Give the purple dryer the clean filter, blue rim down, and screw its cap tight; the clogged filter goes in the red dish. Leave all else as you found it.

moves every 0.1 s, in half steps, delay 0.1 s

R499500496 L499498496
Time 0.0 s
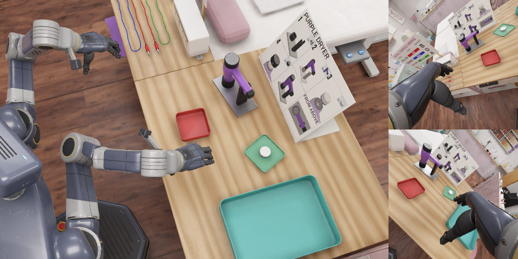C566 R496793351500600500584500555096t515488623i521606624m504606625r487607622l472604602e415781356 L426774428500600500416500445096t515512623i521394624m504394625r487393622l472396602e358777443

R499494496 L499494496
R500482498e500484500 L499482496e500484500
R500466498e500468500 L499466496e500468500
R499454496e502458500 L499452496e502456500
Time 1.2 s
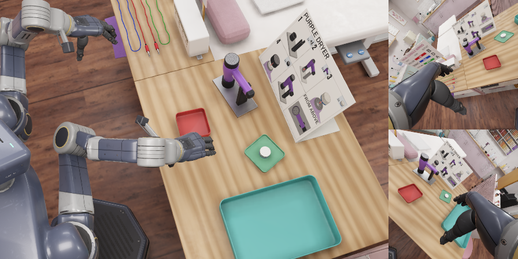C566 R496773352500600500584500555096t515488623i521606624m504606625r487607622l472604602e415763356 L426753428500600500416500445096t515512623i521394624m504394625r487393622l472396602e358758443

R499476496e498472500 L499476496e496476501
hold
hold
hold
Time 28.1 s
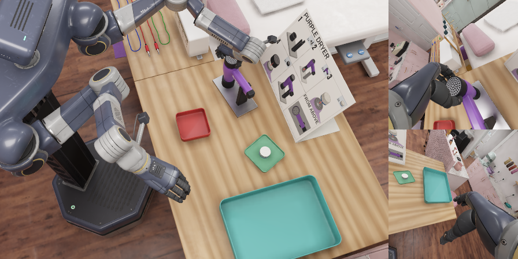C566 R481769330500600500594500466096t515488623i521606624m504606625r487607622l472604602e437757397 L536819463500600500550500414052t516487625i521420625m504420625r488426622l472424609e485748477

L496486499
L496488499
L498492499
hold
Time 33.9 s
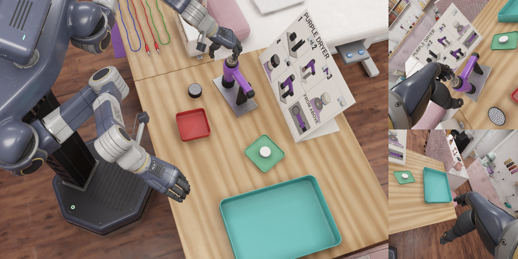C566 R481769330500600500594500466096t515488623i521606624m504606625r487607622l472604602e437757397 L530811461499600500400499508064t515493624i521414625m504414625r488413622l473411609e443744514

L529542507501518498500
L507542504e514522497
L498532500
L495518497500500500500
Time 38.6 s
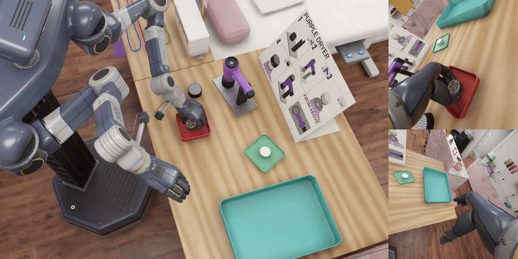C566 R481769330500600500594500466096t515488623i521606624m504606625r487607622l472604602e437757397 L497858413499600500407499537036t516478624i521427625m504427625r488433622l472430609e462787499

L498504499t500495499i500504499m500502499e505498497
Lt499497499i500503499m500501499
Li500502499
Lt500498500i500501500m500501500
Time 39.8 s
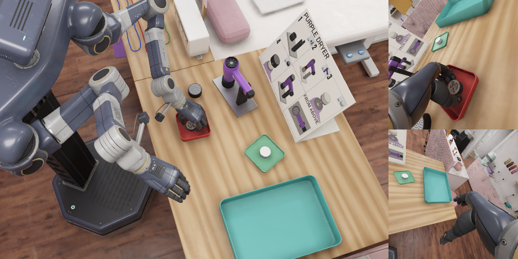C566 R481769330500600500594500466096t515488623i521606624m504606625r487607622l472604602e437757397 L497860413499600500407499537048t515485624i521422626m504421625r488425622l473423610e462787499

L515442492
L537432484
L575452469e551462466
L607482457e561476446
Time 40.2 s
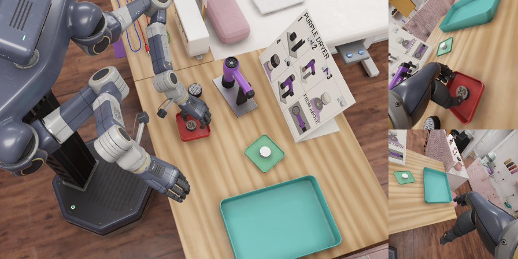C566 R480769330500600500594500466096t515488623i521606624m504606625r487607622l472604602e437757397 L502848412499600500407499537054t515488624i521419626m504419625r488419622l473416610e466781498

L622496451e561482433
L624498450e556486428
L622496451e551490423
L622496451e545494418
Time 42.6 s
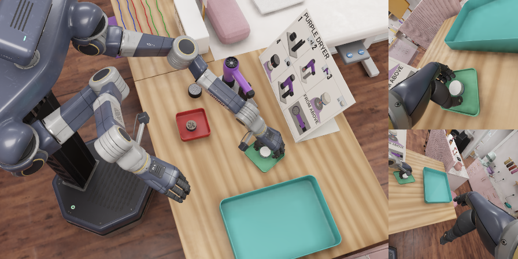C566 R481769330500600500594500466096t515488623i521606624m504606625r487607622l472604602e436757397 L569859385499600500407499537054t515488624i521419626m504419625r488418622l473416610e489784445

hold
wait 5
Lt500494500i500505500m500505500r500505500l500507500
Ll500510500
L496496499t500494500i500505500m500505500r500505500
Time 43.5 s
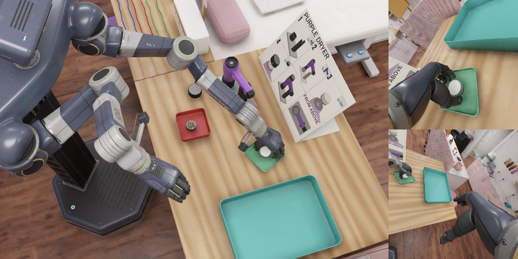C566 R481769330500600500594500466096t515488623i521606624m504606625r487607622l472604602e436757397 L569860385499600500407499537051t515486624i521420626m504420625r488420622l473418610e489784445

Lt500496500i500505500m500505500r500505500l500503499
Lt500496500i500505500m500505500r500505500
Li500502500m500501500
Lt500488498i500506499m501502500r500504500l500503500
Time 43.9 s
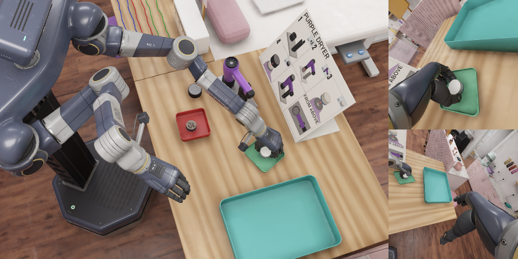C566 R481769330500600500594500466096t515488623i521606624m504606625r487607622l472604602e436757397 L569860385499600500407499537038t516480625i521427626m504427625r488427622l472426609e489784445

L496496501500498500500t501481496i499509498m501504499
L496484501t501485496
L495466503t501487497m500506498r500503500l500503500
L488440519t501491498i500508499m500505499e508464541
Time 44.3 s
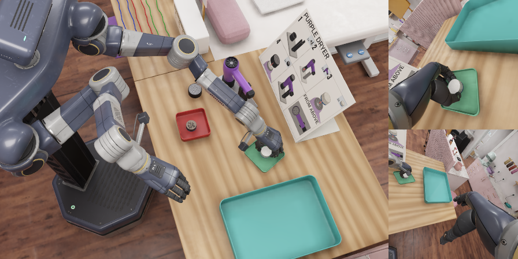C566 R481769330500600500594500466096t515488623i521606624m504606625r487607622l472604602e436757397 L569858385499600500407499536035t515477624i521427625m504426625r488431622l472429609e489783446

L481420538501498498500t501492499i500507499
L473410558500496500500t501492499m500504499
L467408572500496502500t500493499i500506499
L466406577500496500500t500494499i500505499m500502499e483448589
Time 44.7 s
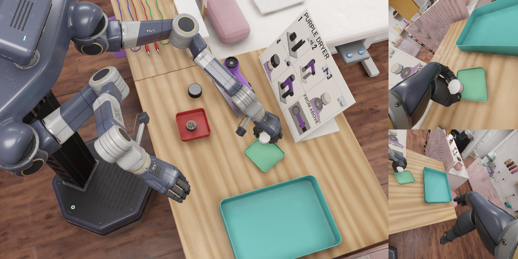C566 R481769330500600500594500466096t515488623i521606624m504606625r487607622l472604602e436757397 L566843393500600500406500535036t516478624i521427626m504427625r488433622l472431609e490774461

L466408577500496500500t500495499i500504499m500502500e477444582
L464410579500494502500
L463412582500494502500i499503500
L460422588500496502500
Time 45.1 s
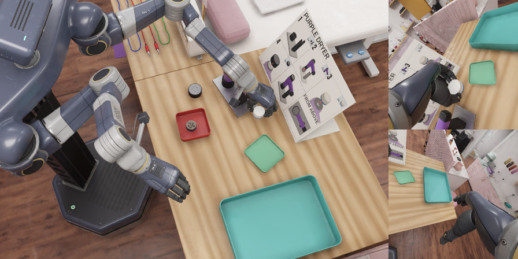C566 R481769330500600500594500466096t515488623i521606624m504606625r487607622l472604602e437757397 L558821413501600500405501531037t515479624i522428625m504427625r488433622l472431609e484763480

L458436595500496502500e443464576
L454456604500494502500t501496499
L451474609500492502500i500503499m500501499
L452492611500492502500t500497500e421504570
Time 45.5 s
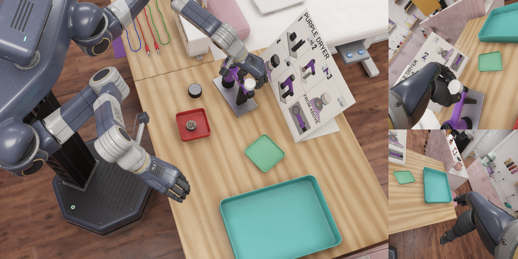C566 R481769330500600500594500466096t515488623i521606624m504606625r487607622l472604602e437757397 L548809435500600500404500526037t516479624i521427626m504427626r488433622l472431609e471756497

L452506611500494502500t500496500e415504563
L454514604500494500500t500492499i500504499m500502499
L460516588500494500500t500491499i500505500m500502500
L476518553
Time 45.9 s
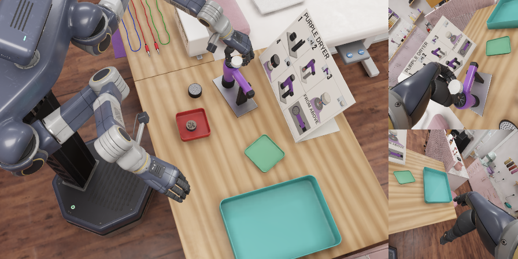C566 R480769330500600500594500466096t515488623i521606624m504606625r487607622l472604602e437758397 L538811458500600500402500521036t516479624i521427625m503427625r488433622l472431609e452757511

L489526521i500505499
L497518503t500495499i500504499
Lt500496499
Lt500497500i500503500m501502500
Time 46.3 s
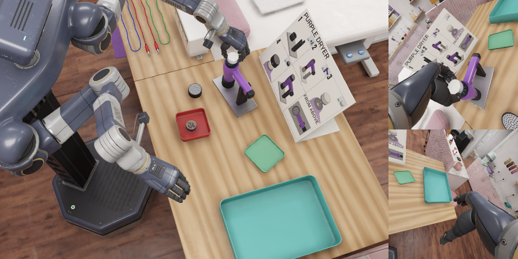C566 R481769330500600500594500465096t515488623i521606624m504606625r487607622l472604602e437757397 L537815463500600500402500521036t515479624i521427626m503427625r488433622l472431609e446761514

hold
Lm500501500
L493502498t501497499i499502499
L491506496
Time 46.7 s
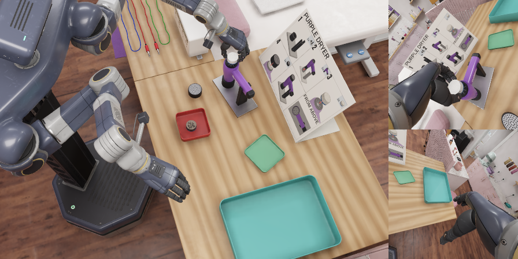C566 R480769330500600500594500466096t515488623i521606624m504606625r487607622l472604602e437757397 L536815463500600500402500521037t515480625i522428626m504427626r488433622l472431609e446761514

L491508496t501498499
L496508499t500496500
L498506500t500493499i500504500m500502499e502496500
L500504500t500491499e502496500
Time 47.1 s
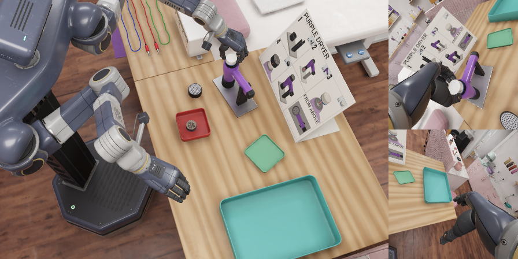C566 R481769330500600500594500466096t515488623i521606624m504606625r487607622l472604602e437757397 L535817463500600500402500521037t516480624i521427625m504427626r488433622l472431609e446762514

L500504500t500492499
L500504500t500494499
L498506499t500496499i500504499
L495510497t500497499i500503499
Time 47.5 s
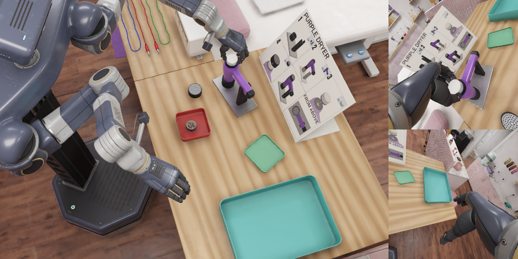C566 R481769330500600500594500466096t515488623i521606624m504606625r487607622l472604602e437757397 L536819463500600500402500521036t516479624i521427626m503427625r488433622l472431609e446762514

Lt500497500m501501500
Lt500496500
Lt500493499i500504499m500502499
hold
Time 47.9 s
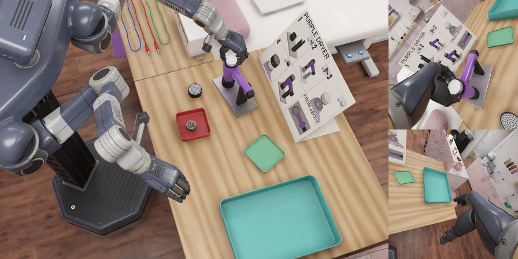C566 R481769330500600500594500466096t515488623i521606624m504606625r487607622l472604602e437757397 L536820463500600500402500521037t515479625i521427625m504427625r488433622l472431609e446762514

Lt500495499i500503500m500502500
Lt500499500i500501500m500501500
Lt500501500i500499500m501499500r500499500l500499500
Lt500503500i500498500m500498500r500497500l500497500
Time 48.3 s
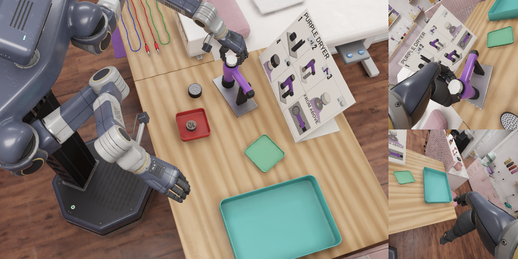C566 R481769330500600500594500466096t515488623i521606624m504606625r487607622l472604602e437757397 L536820463500600500402500521037t515479624i522427626m504427625r488433622l472431609e446762514

L498498499500498500500t500504500i500497500m500496500r500496500l500496500
Lt500505500i500496500m500495500r500495500l500495500
L498496499t500511500i500489500m500489500r500488500l500483500
L496482499t500512500i500488500m500488500r500483500l501484500
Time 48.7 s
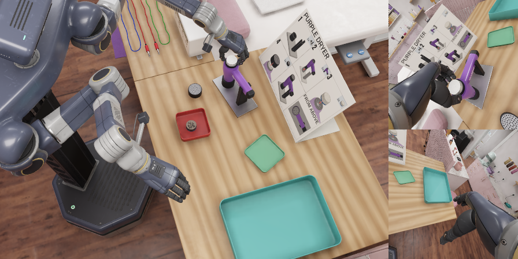C566 R481769330500600500594500466096t515488623i521606624m504606625r487607622l472604602e437757397 L536820463500600500402500520047t515485625i522422625m504422625r488428622l472425609e446762514

L494466500500498500500r500487500l501490500
L476452494500490500500r500492499
L453448487500478500500l500498500e481458507
L427470481500464500500
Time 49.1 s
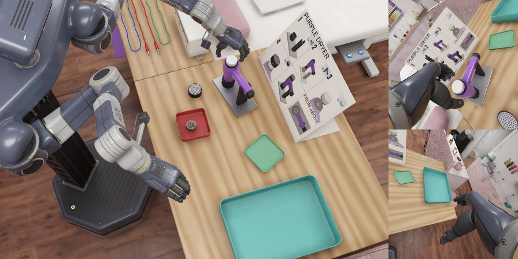C566 R481769330500600500594500466096t515488623i521606624m504606625r487607622l472604602e437757397 L532812462500600500401500514068t515495625i522412625m504411625r488412622l473411609e445759515

L407500476500454500500
L407532476500454500500
L418556479500460502500
Re500500500 L436576483500468502500e516542496
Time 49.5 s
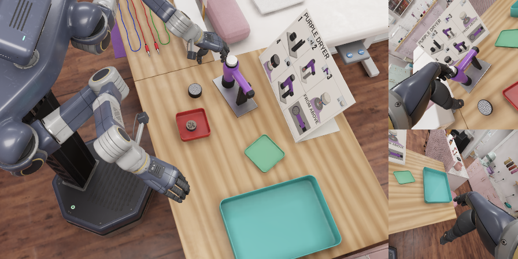C566 R480768329500600500594500465096t515488623i521606624m504606625r487607622l472604602e437757397 L516813458500600500401500486069t515496624i522412625m504411625r488411621l473411609e440755516

L451590486500476500500e518556491
L462596489500482500500e513566493
L471598491500488502500e510568489
L476596494500490502500e507564486
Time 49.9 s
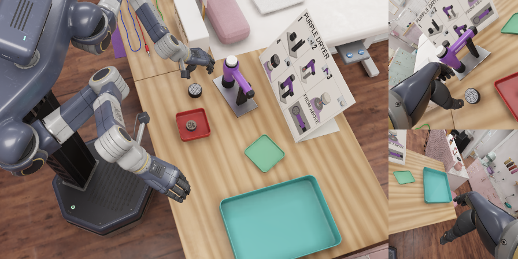C566 R481768330500600500594500466096t515488623i521606624m504606625r487607622l472604602e437757397 L504835455500600500406500465069t515496624i522412625m504411625r488411621l473411609e443767515

L480588495500492500500e502560485
L488566495e501542489
L493542498500498500500e502526491
L496520499
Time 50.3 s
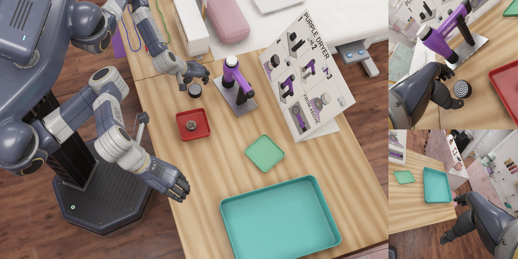C566 R481769330500600500594500466096t515488623i521606624m504606625r487607622l472604602e437757397 L501852454499600500408499461069t515496624i522412625m504411625r488411621l473411609e443779512

hold
hold
hold
L500506500
L500514500
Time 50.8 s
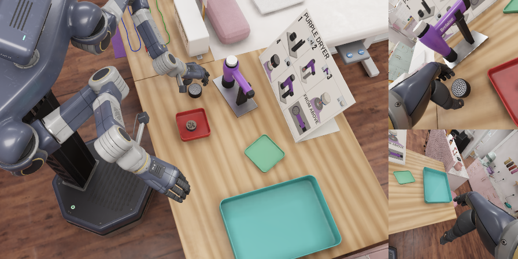C566 R481769330500600500594500466096t515488623i521606624m504606625r487607622l472604602e437757397 L501854454499600500408499461069t515496624i522412625m504411625r488411621l473411609e443781512

L500522498
L500526498
L500524498
L498518500
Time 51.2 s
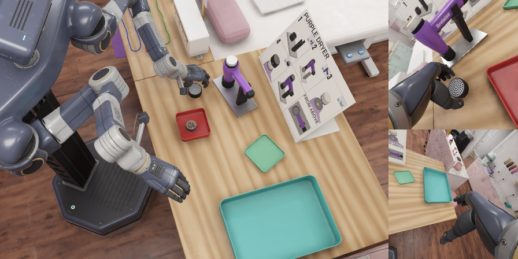C566 R481769330500600500594500466096t515488623i521606624m504606625r487607622l472604602e437757397 L502858454499600500408499461069t515496624i522412625m504411625r488411621l473411609e443784511

L498508499
hold
hold
Lt500496500i499504500m500504500r500505500l499502500
Lt500489500i499511500m500511500r500511500l499509500
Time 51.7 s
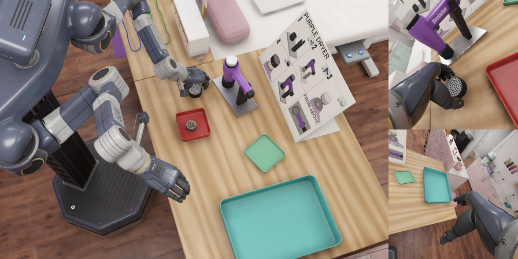C566 R481769330500600500594500466096t515488623i521606624m504606625r487607622l472604602e437757397 L502861454499600500408499461069t515496624i522412625m504411625r488411621l473411609e443785510

Lt500492500i500504500m500502500r500506500l499503500
Lt500499500i500502500m500502500l500497499
Lt500498500i500502500m500501500r500505500l500503499
Lt501486498i500509499m500506499r500503500l500504499
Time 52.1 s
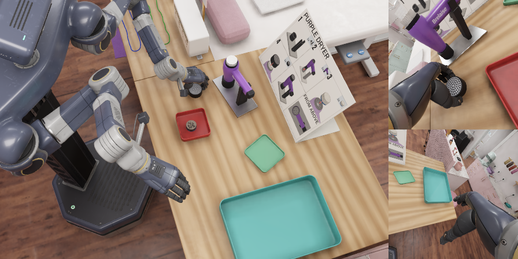C566 R481769330500600500594500466096t515488623i521606624m504606625r487607622l472604602e437757397 L502861454499600500408499461056t515488625i521418626m504416625r488419621l472415610e443785510

L498498499500498500500t502473495i500515498m500509498r500505500l500506499
Lt502470494i499517498m500509499
Lt502476496i499515498m501507499
L498496500t501478496m501509499r500503500l500503500
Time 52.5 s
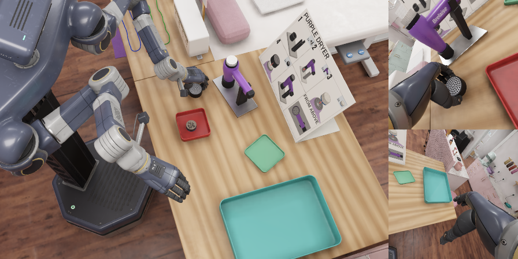C566 R481769330500600500594500466096t515488623i521606624m504606625r487607622l472604602e437757397 L502861454499600500408499460050t515485624i521419625m503419625r488424621l472421609e443785510

L498482500t501482497i499514498m501509498e503488503
L500464500500498500500t501485498i499512499m500507499e507480504
L509438502500484500500t501487498i499510499e516482500
L519416503502470500500t501488498m500506499e529488493
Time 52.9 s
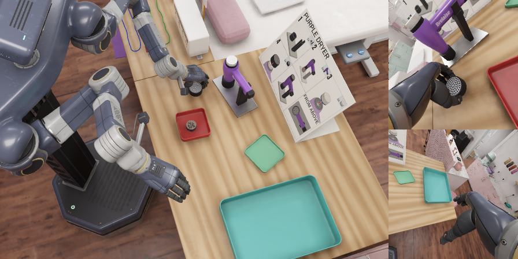C566 R481769330500600500594500466096t515488623i521606624m504606625r487607622l472604602e437757397 L502858454499600500409499460051t515485624i521419625m504420625r488426621l472424609e444783511

L530404505502456500500t501489499i500509499m501505499e545494482
L537402509500446500500e557492473
L540402511500444500500t500489499m501504499e564488467
L538404511500442500500i499508499e571466463
